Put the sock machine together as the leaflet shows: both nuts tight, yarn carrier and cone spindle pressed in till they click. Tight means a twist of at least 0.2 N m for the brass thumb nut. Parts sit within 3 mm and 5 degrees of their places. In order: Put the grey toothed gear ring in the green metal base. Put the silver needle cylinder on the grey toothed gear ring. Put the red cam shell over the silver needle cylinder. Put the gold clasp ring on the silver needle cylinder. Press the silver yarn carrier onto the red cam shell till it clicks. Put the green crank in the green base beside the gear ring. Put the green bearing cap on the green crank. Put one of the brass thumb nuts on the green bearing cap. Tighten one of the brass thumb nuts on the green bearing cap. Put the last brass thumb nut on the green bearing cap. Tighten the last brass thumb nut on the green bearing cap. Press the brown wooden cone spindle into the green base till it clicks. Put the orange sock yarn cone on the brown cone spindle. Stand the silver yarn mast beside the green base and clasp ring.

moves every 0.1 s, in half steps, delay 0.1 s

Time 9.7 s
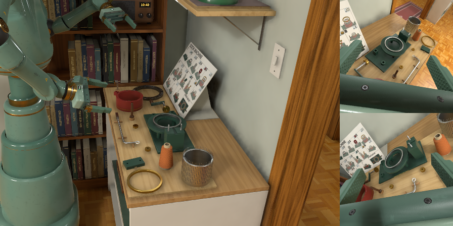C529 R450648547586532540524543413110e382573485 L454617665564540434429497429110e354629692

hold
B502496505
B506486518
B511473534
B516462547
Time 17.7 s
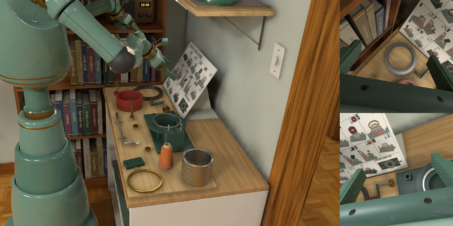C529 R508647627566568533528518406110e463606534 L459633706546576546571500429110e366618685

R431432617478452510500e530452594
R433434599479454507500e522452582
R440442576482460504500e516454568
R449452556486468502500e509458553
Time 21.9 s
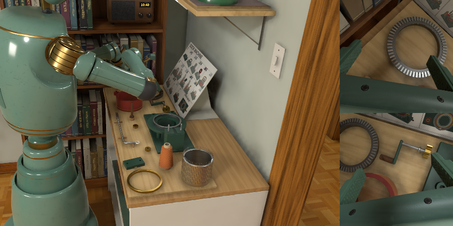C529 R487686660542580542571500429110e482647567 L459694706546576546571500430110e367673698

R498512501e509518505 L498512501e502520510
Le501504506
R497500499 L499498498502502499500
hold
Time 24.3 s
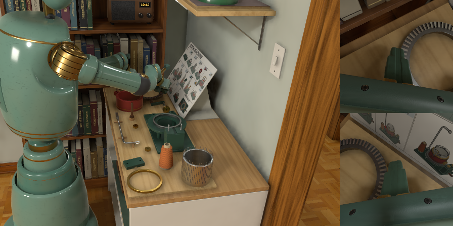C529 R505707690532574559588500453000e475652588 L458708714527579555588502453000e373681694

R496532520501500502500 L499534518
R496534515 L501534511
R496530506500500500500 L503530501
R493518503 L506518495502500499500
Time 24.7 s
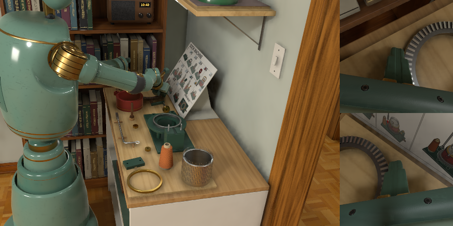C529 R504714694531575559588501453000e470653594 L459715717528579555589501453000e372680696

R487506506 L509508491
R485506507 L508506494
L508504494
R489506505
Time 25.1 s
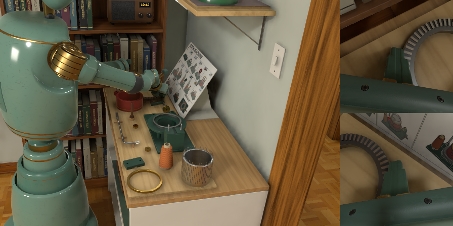C529 R503715694532574559588500452000e468654595 L460716716528579555588502453000e373680695

hold
hold
R487494506 L508494494
R487482506 L508480494
R486456508 L510456493
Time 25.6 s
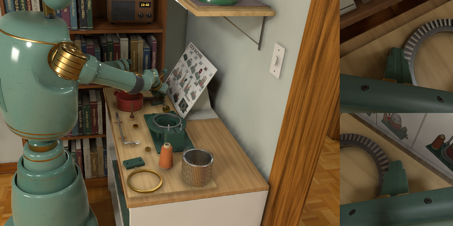C529 R503715694532575558588499452000e468654595 L460716717527579555589503454000e373680695

R485430507 L507432492
R485418507 L507420490
R485418507 L509418491
R486416504 L511416491498504496500
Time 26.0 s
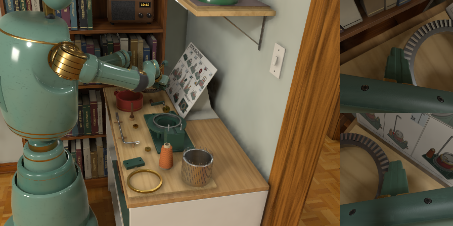C529 R503702694533575558588499452000e473650592 L460703716526579556589503454000e376680694

R488416492503502503500 L512416483498508496500
R491426462503512503500 L523428463500516496500
R494444430503520503500 L533446443500526496500
R495470408503528503500 L542470428498532496500
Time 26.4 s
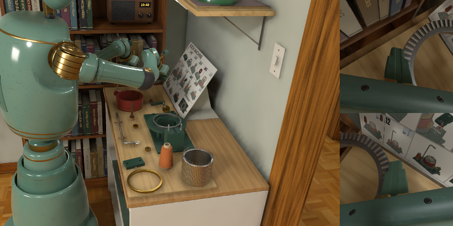C529 R504687687537575555584499446000e479645586 L463688713530579554585503448000e382679692

R494492395502532504500 L547490419498536496500
R493502393502532504500 L550500416498538495500
R492502396503532503500 L549500414498540495500
R492502396503534503500 L549500410498540496500
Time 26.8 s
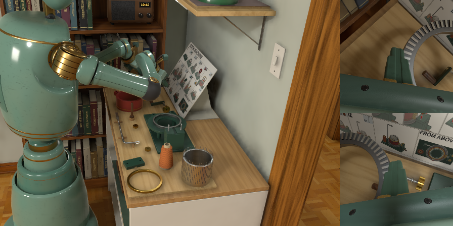C529 R505686663550574545568499427000e486648569 L472687698543579545570503428000e386677691

R492502396502534504500 L550500407497540497500
R493502398502534504500 L553500405497540497500
R492502400503534501500 L553500403497540497500
R490502401503534501500e498504444 L551500400496540495500
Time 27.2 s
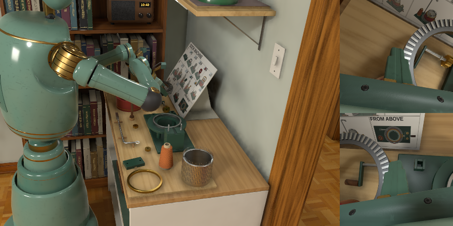C529 R505688638559575530546499411000e487651553 L483689681552579532548504412000e392675690

R491502403503536501500 L550500398496540495500
R492502405503536503500 L551500395495540498500
R493502407503534501500 L552500393495540498500e542486467
R494500410504534500500 L549498392497540497500e541484464
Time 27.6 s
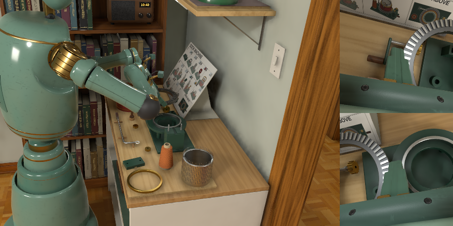C529 R504690615565575513520500402000e486653540 L494691662558579517523504403000e400671686

R492500411504536500500 L549498390495540498500e542480463
R491500414502536499500 L550498387495540498500e543476460
R492500416502534499500 L547498386495540498500e544474456
R495500421504532498500 L543496388495540498500e541472450
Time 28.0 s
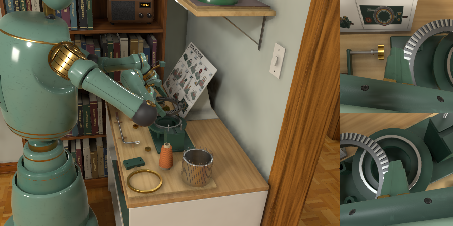C529 R503691594566575495494499400000e483653528 L505693642560580502496505400000e409667678

R497500431504530498500 L538496395495536498500
R497496451504524498500 L525494416495528498500
R498494472503514497500 L515492441495518498500
R500492491503506497500 L504492461495512498500
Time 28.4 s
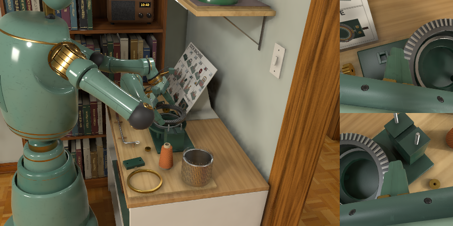C529 R502693579563575482474500404000e481650519 L513694626559580489476505403000e418661668

hold
hold
hold
R502496508 L494494483
R501500506 L494500481
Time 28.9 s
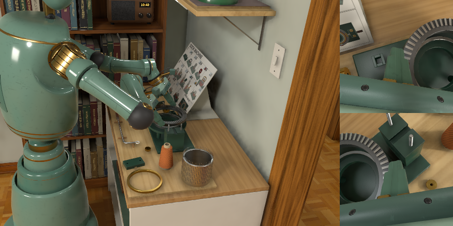C529 R502693578563575481472499404000e481650517 L514694624559580488474505404000e419660666

R501506506 L495508480
R501510506 L496510482
R501512506 L494510483
R501512506 L494512483
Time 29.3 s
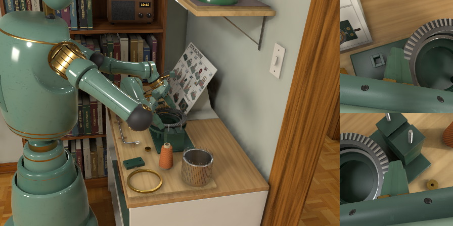C529 R502697577563575481472499404000e480651517 L514698624559580488473505404000e418660666

R499512507 L494512483
R499508507 L494508483
R501504506 L494504483
R502500508 L495500485
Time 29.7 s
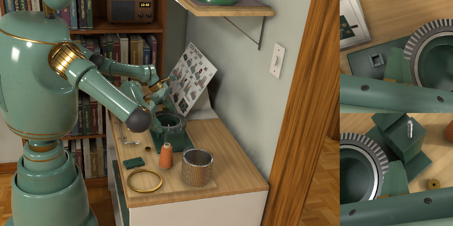C529 R502700577564575481472500404000e479653517 L514702624559580487473505404000e418662665

R502500508504500498500
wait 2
R499500503 L496500486
R497496499 L497498493497502499500
R496484491500498500500 L499494503500500500500
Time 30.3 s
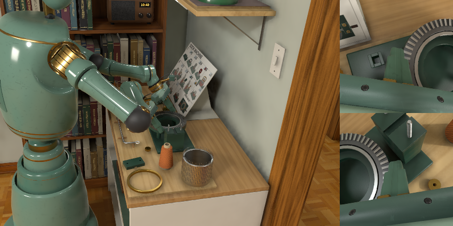C529 R502700577564575482472500404000e479653517 L514702624560579487473504404000e417662665

R497466488 L501486513
R508446503501486497500 L503464521501500502500
R522434523501470497500 L500448529
R540434545503456497500 L492452550501498506500
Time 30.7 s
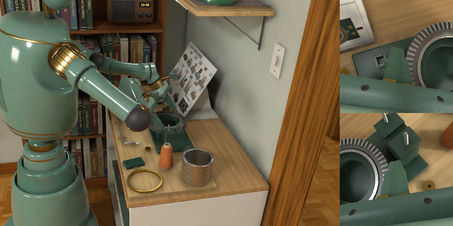C529 R502694576565574485477501403000e479649514 L515698626559580488474505404000e418660667

R553440564504442494500 L484464576501496513500
R557442573505434491500 L480470591502496514500
R557440577507432490500 L476470597503498516500
R555438576507432490500 L476472597504498518500
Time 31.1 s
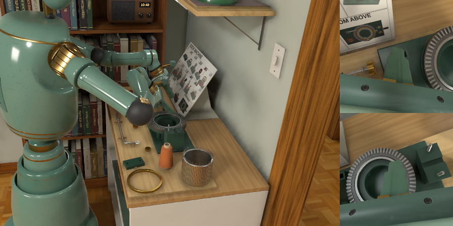C529 R513680589568572514517502402000e480641510 L512689641554584490476504403000e417657677

R554438574507432490500 L477472599501496517532
R549440570505434491500 L478474596501496517500e493478538
R544446563505440491500 L480478586503496516500
R534458546506454493500 L484482562503496512500
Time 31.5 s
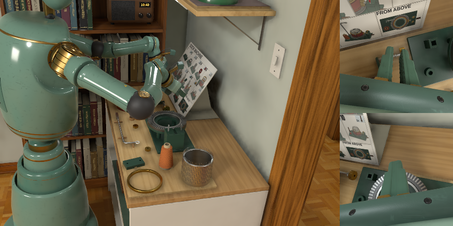C529 R524667605557567548563502422000e481634508 L507683663543590492478502403027e415652687

R521470528505472496500 L489488538501498506500
R508484514504486498500 L494494520
hold
hold
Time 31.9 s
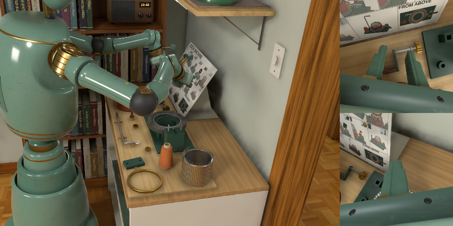C529 R530661613546564562580501440000e483632510 L504680672538592493479502402032e415649691

L499498498
hold
hold
L499498498
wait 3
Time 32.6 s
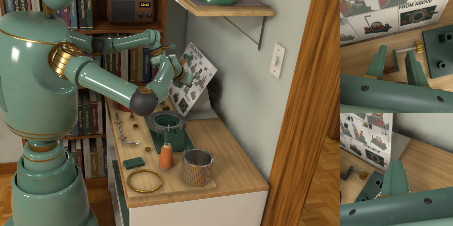C529 R530661613546564562580501440000e483632510 L504680672538592494479502402032e415649690

B500498497
B499493488
B497486475
B496479463
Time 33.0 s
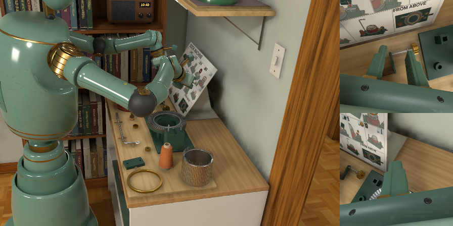C529 R531661607548564561578501438000e482632507 L507680667538592492477501403032e417649688

B494473452
B493468442
B492464434
B491462430
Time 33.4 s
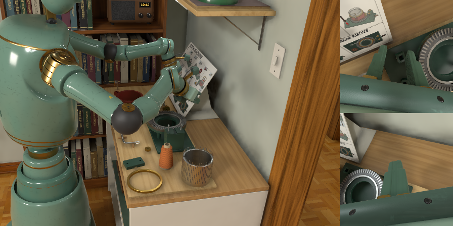C529 R536661568557564552567501426000e473632480 L522680632536592487462502408032e434649669

B490460426
B490460427
B491460428
B492464435
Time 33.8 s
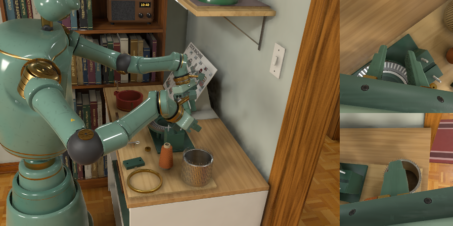C529 R531661514567564539549501413000e450632442 L532680578532592479442502419032e455649635

B492467441
L497498503500500500500 B494472450
B496479461
B497485473
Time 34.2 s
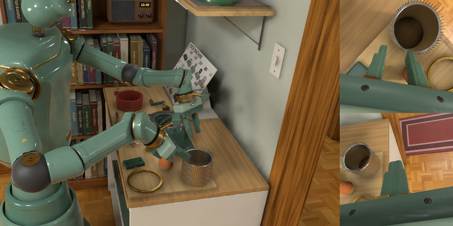C529 R521661477572563528535501406000e426632416 L531680541529592475430502429032e466649604

B498492486
hold
hold
hold
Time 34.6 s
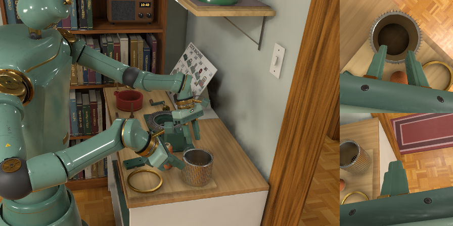C529 R516661465573564524530501405000e418632409 L530680529527592473426502432032e468649595

hold
hold
hold
hold
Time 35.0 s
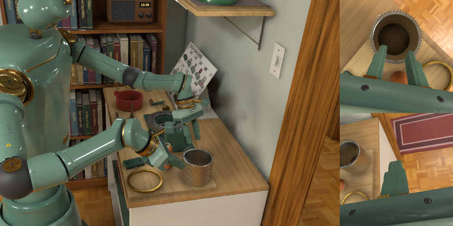C529 R516661466573564524530501405000e418632409 L530680529527592473426502432032e468649595

hold
L499500498
L496504486
L493512470
L489520448
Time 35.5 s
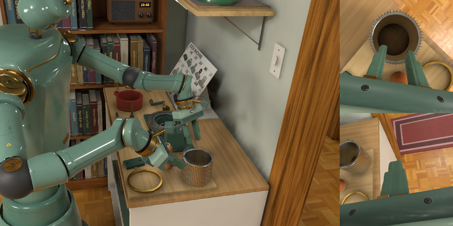C529 R516661466573564524530501405000e418632409 L530681528527592473426502432032e468649595

L485526434
L487522442500500500500
L491514460
L495506480
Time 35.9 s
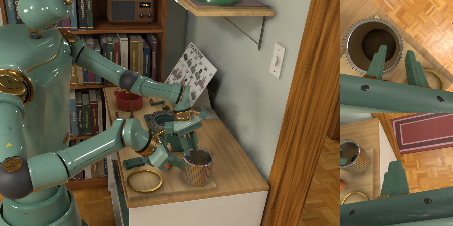C529 R516661466573564524530501405000e418632409 L527686516527593473426502432032e466649585

hold
hold
hold
L499508503
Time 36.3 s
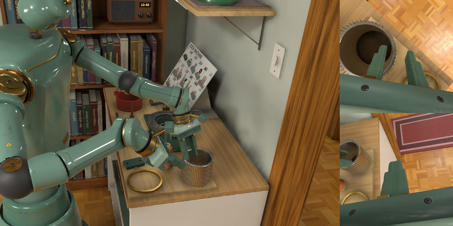C529 R516661466573564524530501405000e418632409 L527687513527592473426502432032e466648583

L499516503
L499528503
L501536502
L500538500
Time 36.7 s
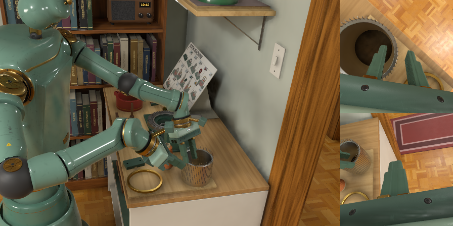C529 R516661466573564524530501405000e418632409 L527692513527592473426502432032e465650583

L498538501
L496538502
L498536501
L498536501
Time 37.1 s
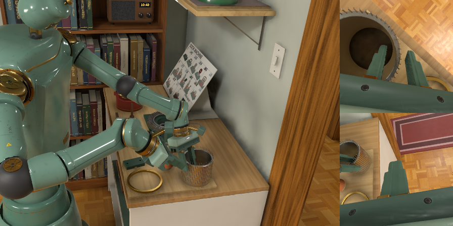C529 R516661466573564524530501405000e418632409 L527700514527592473426502432032e464653582

L498532501
L500524500
L499514498
L498506501498500501500
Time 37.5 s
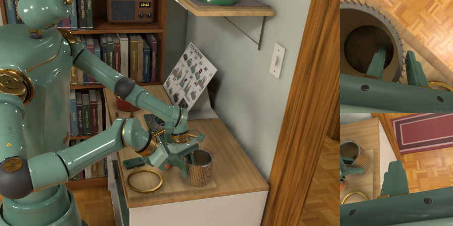C529 R516661466573564524530501405000e418632409 L527707514527592473426502432032e462655581

hold
hold
hold
L497500499500500500468
hold
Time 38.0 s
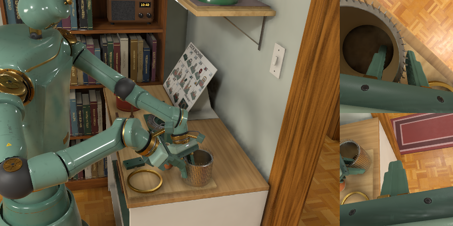C529 R516661466573564524530501405000e418632409 L527707514526592472426501432032e462655581

L500498500
L500498500
hold
hold
L500488500
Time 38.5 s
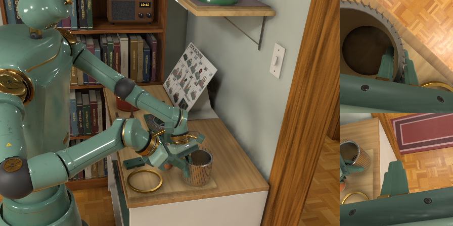C529 R516661466573564524530501405000e418632409 L527708514527592473426501432011e462655581

L499474503
L497450508501496497500
L494430516501494497500
L488414532502488499500
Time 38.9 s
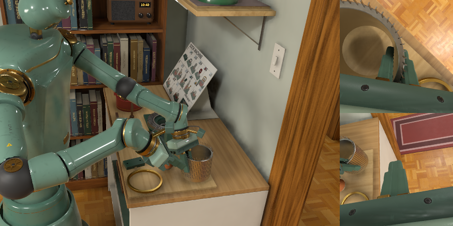C529 R516661466573564524530501405000e418632409 L527703514527592472427500431011e463655583

L486406546502484499500
L482406552502482499500
L482408557502480499500
L481416564502480499500
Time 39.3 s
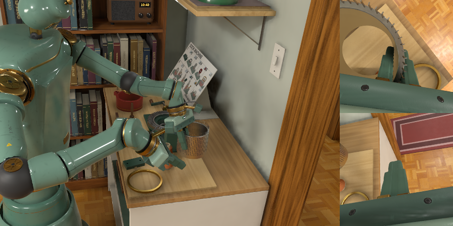C529 R516661466573564524530501405000e418632409 L523682525530592476438500421011e466653593

L479422574502480499500
L475438586502478499500
L475454595502478499500
L473472600502480499500
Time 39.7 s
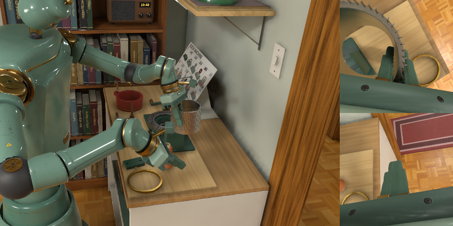C529 R516661466573564524530501405000e418632409 L519668539534592481451500413011e467649607

L472488603502480499500
L474506602503478501500
L476520601504478500500e461512579
L478538596504478500500e454524572
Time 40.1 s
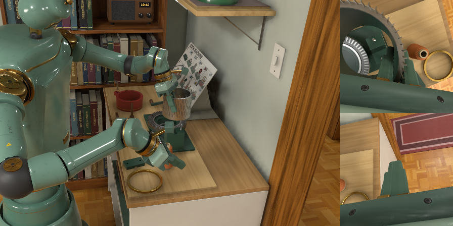C529 R516661466573564524530501405000e418632409 L513667561536592486466500406011e463648627

L480552591503478501500
L482560581503480501500
L486558570504482498500
L488542551504486498500
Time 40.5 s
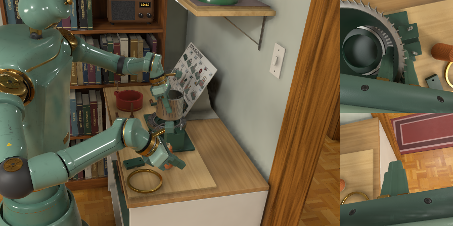C529 R516661466573564524530501405000e418632409 L508680582538592493483499401011e451654641

L491526533503490501500
L496510515
L498500505
L498496501504500498500
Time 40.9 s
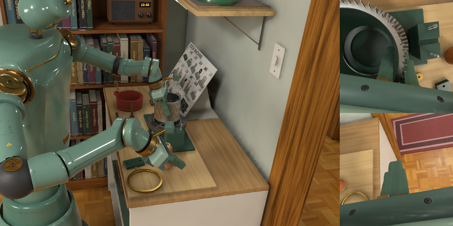C529 R516661466573564524530501405000e418632409 L507686588538592495489500401011e445656647

hold
hold
L501502502504500500500
L501508502
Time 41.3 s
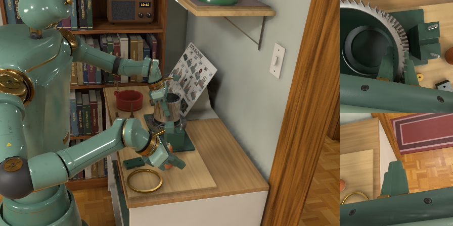C529 R516661466573564524530501405000e418632409 L507686588538592496489501401011e445656646

L500510500504500498500
L500508500504500498500
hold
hold
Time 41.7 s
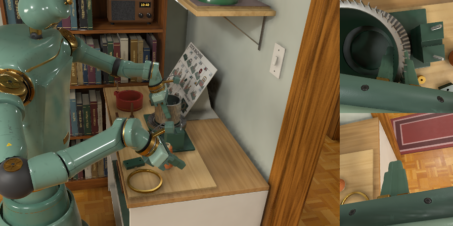C529 R516661466573564524530501405000e418632409 L508689588539592498489502401011e445658646

hold
L496498500
L497502499
L498506501502502499500
L498508501
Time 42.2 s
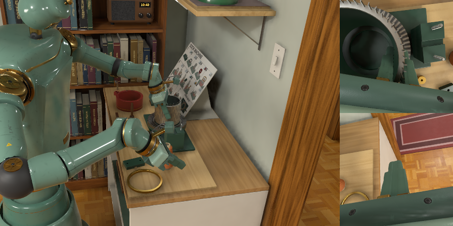C529 R516661466573564524530501405000e418632409 L508690588539592497489502401011e445658646

L496510502
L496510500
L498508501
L498504501
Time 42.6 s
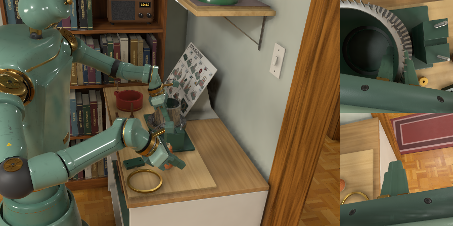C529 R516661466573564524530501405000e418632409 L508693588539592497488502401011e443660646

L498500501
hold
hold
R498500514500502500500 L498502501500500500517
R494500531501506502500 L497500499
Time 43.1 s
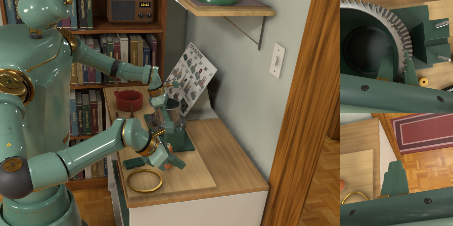C529 R516661466573564524530501405000e418632409 L508693588539592497488502401011e443660646

R492502554500512504500
R488502576498516505500 L500496500
R486502590499520507500 L501488502
R485502597499520507500 L498474501
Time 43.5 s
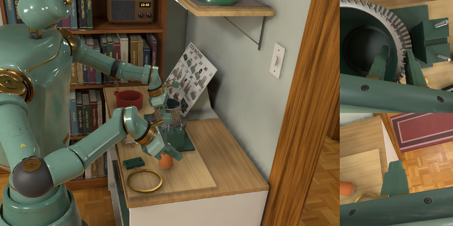C529 R514662477573566518522502403000e426635414 L507693588539592497488502401028e443660646

R486502599499520507500 L498454501
R486504599499522507500 L500438500e520476500
R487504596499522507500 L503428497501502497500
R485502597499520507500 L506424489
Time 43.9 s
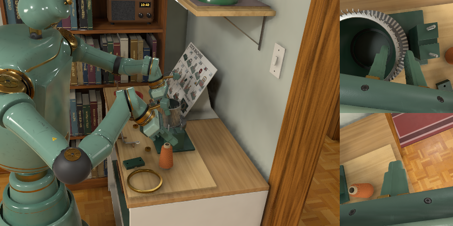C529 R511663501571570505504502400000e444638430 L507682588539592497488502401028e446656646

R484502595499520507500 L518430468498506492500
R483504593501520506500 L529444447497510484472
R485504593501520506500 L528460450497510484500
R485502584499518507500 L517476466498508490500
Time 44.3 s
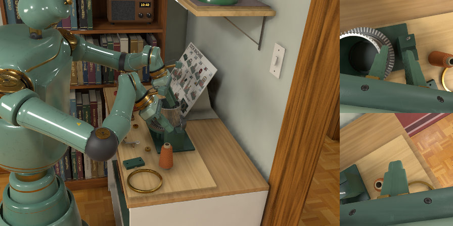C529 R508664523567574494489502401000e458637453 L512668580546588494482502402013e454650642

R489500562500514504500 L508488483
R491500539501508502500
R495500518501504502500 L499498498499500498500
hold
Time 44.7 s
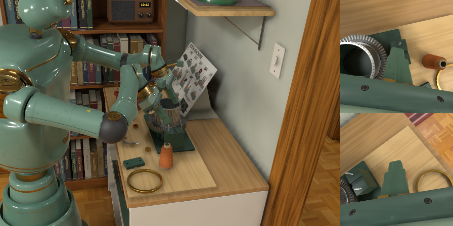C529 R506664535564576488480501402000e463634470 L514666576549587492480502402000e456650638

hold
hold
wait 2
R497498499
hold
